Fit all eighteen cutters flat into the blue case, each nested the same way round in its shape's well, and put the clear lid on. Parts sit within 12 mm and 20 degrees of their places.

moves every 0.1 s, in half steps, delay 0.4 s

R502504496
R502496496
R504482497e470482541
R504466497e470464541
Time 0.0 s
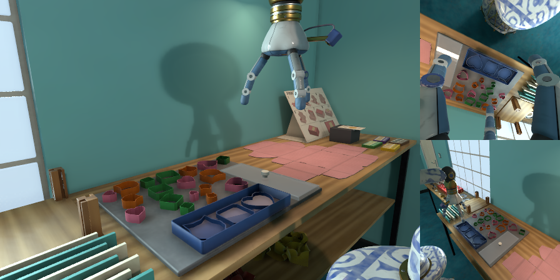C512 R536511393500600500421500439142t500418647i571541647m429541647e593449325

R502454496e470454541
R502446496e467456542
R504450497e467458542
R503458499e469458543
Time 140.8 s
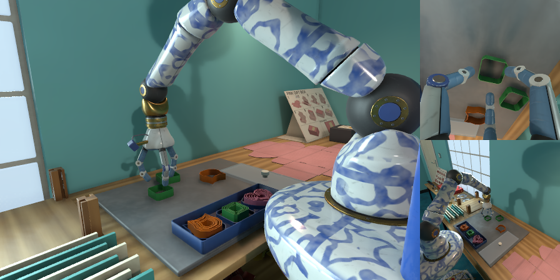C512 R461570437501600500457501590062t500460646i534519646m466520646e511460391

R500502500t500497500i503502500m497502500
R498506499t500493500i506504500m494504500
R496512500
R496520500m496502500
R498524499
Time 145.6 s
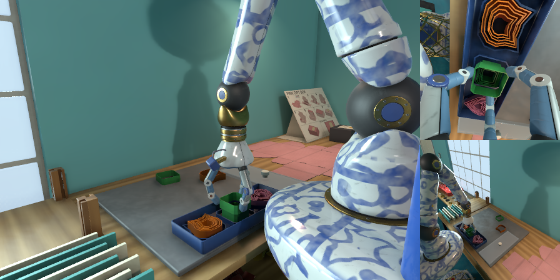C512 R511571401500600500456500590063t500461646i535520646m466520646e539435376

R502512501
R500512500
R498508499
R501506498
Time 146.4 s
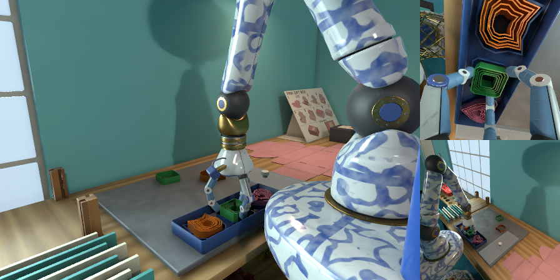C512 R511576401500600500456500590063t500461646i535520646m466520646e535438379

Rt500501500i499500500m501500500
Rt500499500i501500500m499500500
Rt500498500i501501500m498501500
Rt500498500i502501500m498501500
Rt500497500i502501500m498502500
Rm498501500
Rt500498500
R500488500
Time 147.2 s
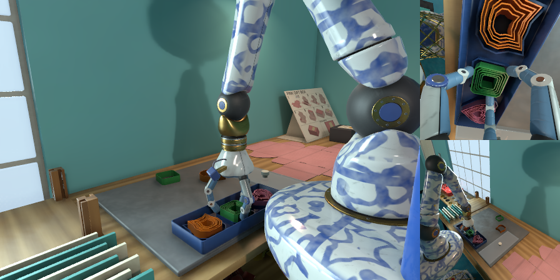C512 R512576401500600500456500590066t500459646i536521646m464520646e534438379

R500466500t500499500
R497456505
R490464515500502500500
R468476540500504500500
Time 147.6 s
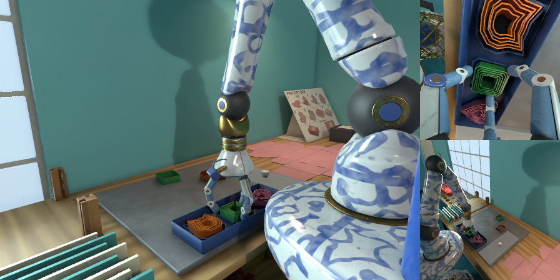C512 R512576401500600500456500590071t500457646i538522646m462522646e534438379

R441480575500506500500
R422484599500506500500
R419488605500508500500e444538539
R422490604500508500500e444544539
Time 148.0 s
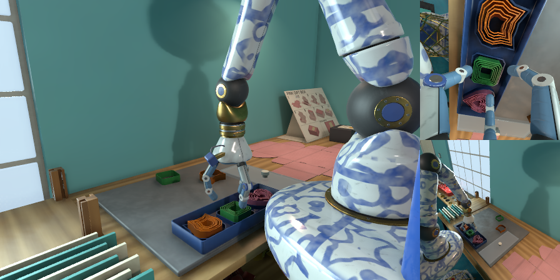C512 R510568403500600500457500590072t500456646i538522646m462522646e540435375

R423494602502508501500
R423500602502508501500
R421504601501508503500
R421508601501508503500
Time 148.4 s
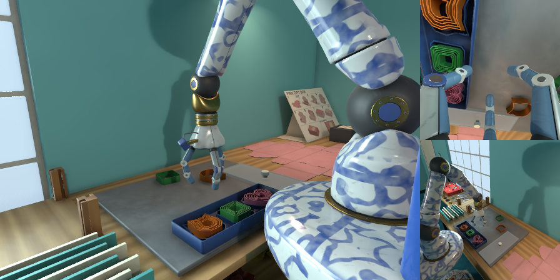C512 R494565424501600499461501592072t500456646i538522646m462522646e532440382

R423512602504508502500
R428514596504506502500
R438514581501504503500
R455516558501504503500
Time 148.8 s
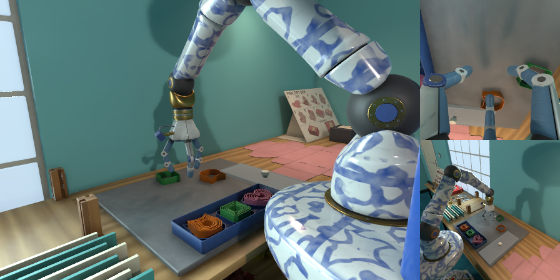C512 R477565445501600499467501594072t500456646i538522646m462522646e520453393

R475520532
R489516512
R495508504
hold
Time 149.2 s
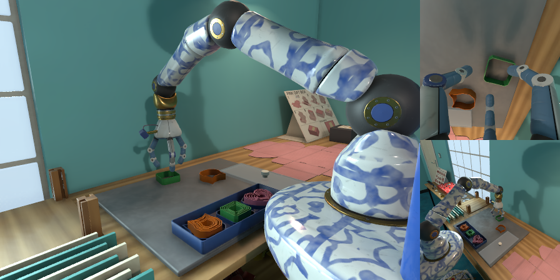C512 R463568464501600499471501596072t500456646i538522646m462522646e511471405

hold
hold
R499504502500502500500t500494500i505503500m495503500
R496512503i506503500m494504500
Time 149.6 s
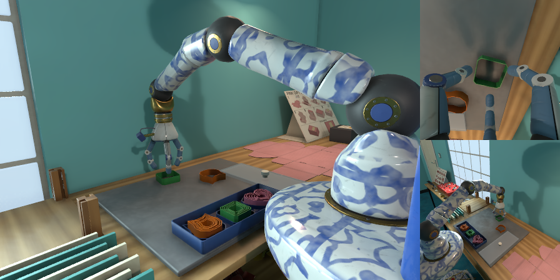C512 R461571467500600499471501596072t500456646i538522646m462522646e510478409

R497520501t500495500
R498524499
R500526500
R500528500
R502518501
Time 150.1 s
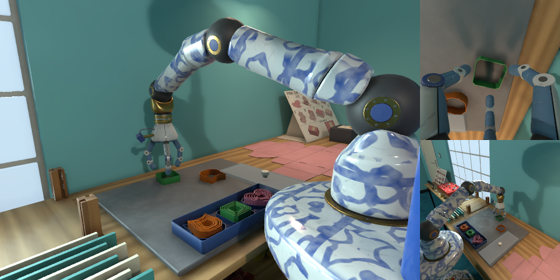C512 R460572467500600500472501596080t500452646i541524646m459524646e509479409

hold
hold
hold
Rt500503500i497499500m503498500
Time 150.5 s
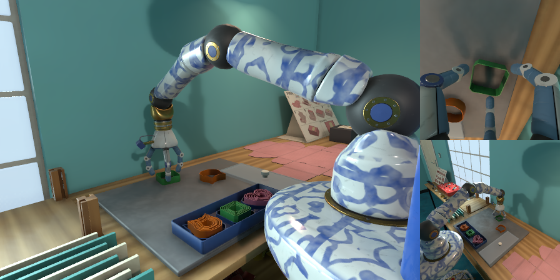C512 R460578467500600499472501596084t500450646i543525646m456525646e508482410

Rt500505500i495498500m505497500
R500500500t500505500
Rt500505500i496497500m504497500
Rt500501500i500499500m501500500
Rt500503500i495497500m505497500
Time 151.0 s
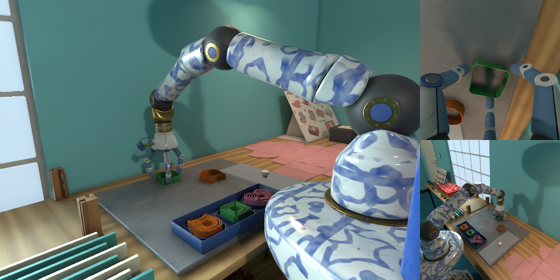C512 R460578467500600500472500596082t500451646i542524646m457525646e508482410

Rt500507499i491495499m509495499
Rt500508499i489494499m510494499
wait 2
R500476500
R501454498
R507444490
R519450476500498500500
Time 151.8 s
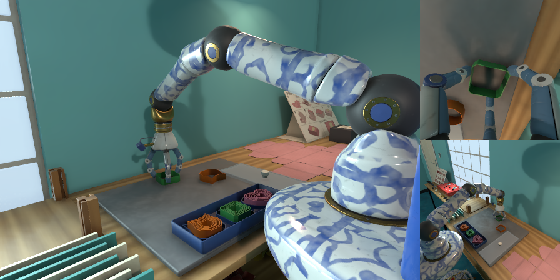C512 R460578467500600500472500596072t500456646i538522646m462521647e508483410

R545462442500496500500
R570476408500494500500
R582484394500492500500
R581488395498492499500
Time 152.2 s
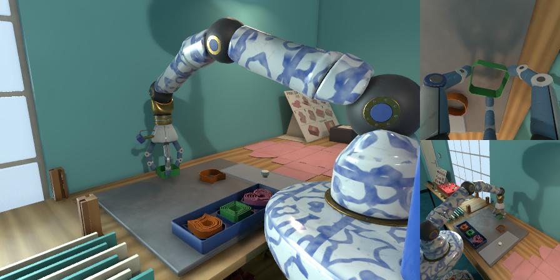C512 R460571466500600500472500596072t500456646i538522647m462521647e510477408

R580492397497492496500e544430437
R580498397497494496500
R578502396499494497500
R579506399498492499500
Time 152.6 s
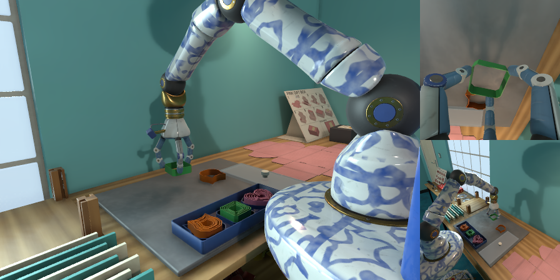C512 R471565452499600501469499595072t500456646i538522647m462521647e518457397

R579512399498492499500
R576514400499492497500
R568514411497494496500
R554514429496496498500m510497498
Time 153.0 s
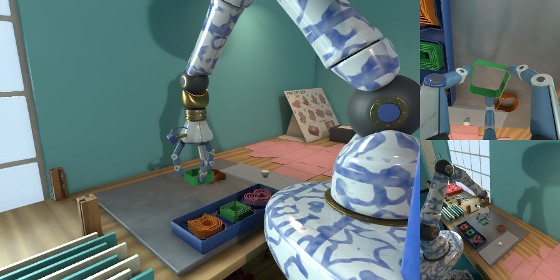C512 R490564428499600501463499593072t500456646i538522647m462521647e528443384

R534520457
R518524478499498497500
R506518492
hold
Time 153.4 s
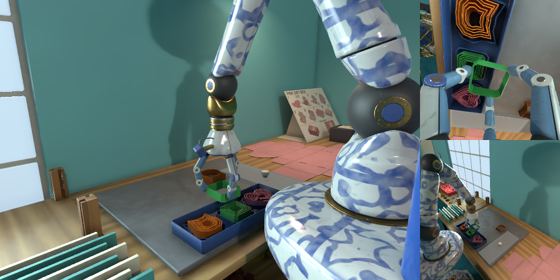C512 R506566408499600501458499591071t500456646i538522647m462521647e539435376

hold
hold
R499496502
hold
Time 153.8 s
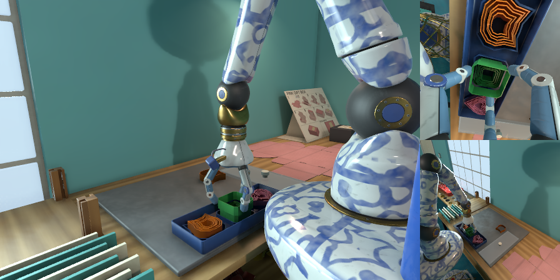C512 R511571401500600500457500590071t500456646i539522647m463522646e539435375

R500506500
R500516500
R501516498
R501512498
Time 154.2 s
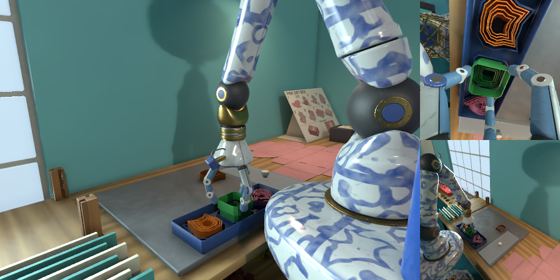C512 R511570401501600500457500590071t500456646i539522647m463522646e539435375

R501512498
R500516500
R500514500
R500508500
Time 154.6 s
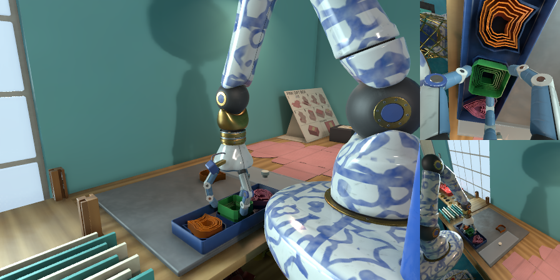C512 R511573401501600500457500590071t500456646i539522647m463522646e537436376

hold
hold
hold
Rt500503499i495497499m504498499
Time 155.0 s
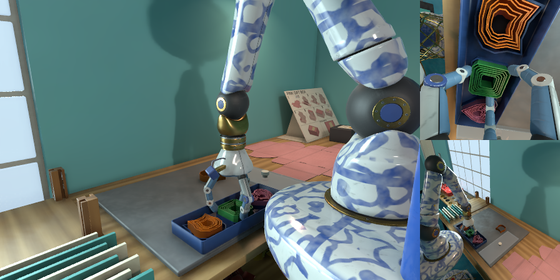C512 R511576401501600500457500590071t500456646i539522647m463522646e534438378

Rt500501500i500500501m500500501
Rt500499500i501500500m499500500
Rt500498500i501501500m499501500
Rt500497500i501501500m498501500
Rt500498500i501501500
R500488500m499501500
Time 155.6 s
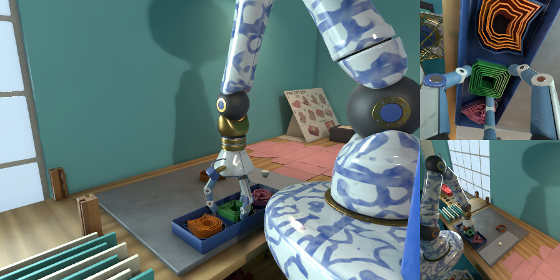C512 R511576401500600500457500590074t500456646i540523647m462522647e534438378

R500466500
R500456504500504500500
R498464517500512500500
R490476551500534500500
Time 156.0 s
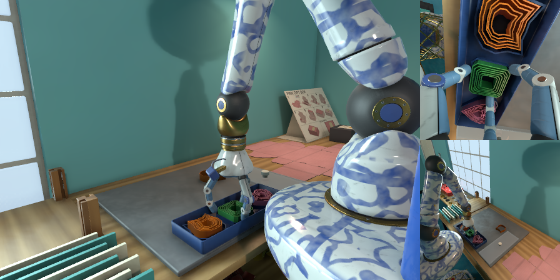C512 R511576401501600500457500590077t500453646i541523647m460523647e534438378

R481482594500566500500
R475484622500586500500
R473488628500590500500
R474494626500588500500
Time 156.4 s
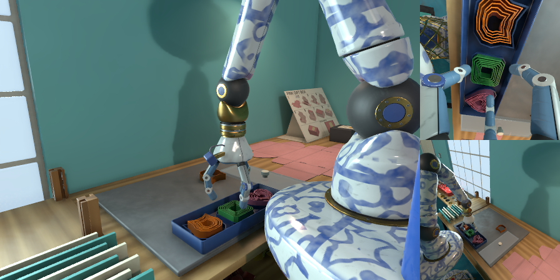C512 R511568404500600500463500593078t500453646i541524647m460523647e540435375

R474498624502586501500
R474504624502586501500e438558547
R474510624502586501500e438568551
R475514615503580499500e449570555
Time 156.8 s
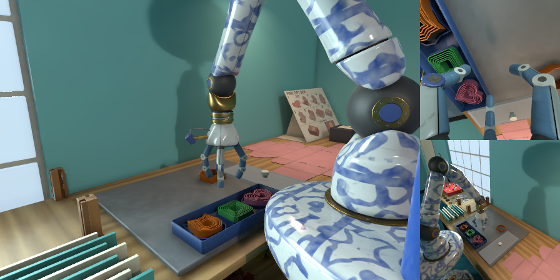C512 R506565426500600499515501599078t500453646i541524647m460524647e533439382

R479516597503568499500e465564551
R487516570502550501500e476550537
R491518540504528502500
R495516518504512502500
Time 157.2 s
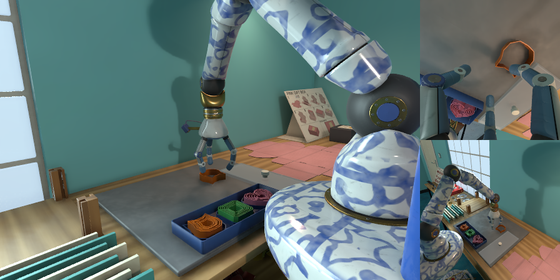C512 R500566455500600499577500564078t500453646i541524647m460524647e520452392

hold
R500502500
hold
hold
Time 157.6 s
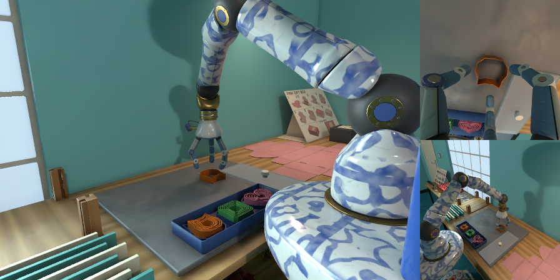C512 R497569468501600499592500538078t500453646i541524647m460524647e514463401

R499518502t500498500i501501499m498501500
R498534504
R498536504
R499530502i501500500
